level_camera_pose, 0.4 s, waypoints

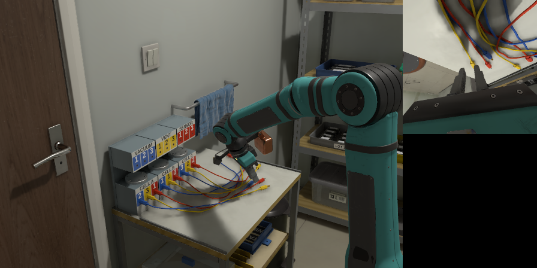R 168 704 1270, 41 90 16, -36 0 93, 20. Base. Camera 769, -1 39 92, 100 2 0
R542676568541590516464500593020 B500500500

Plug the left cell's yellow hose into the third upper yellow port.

R550683572548584525454500589020
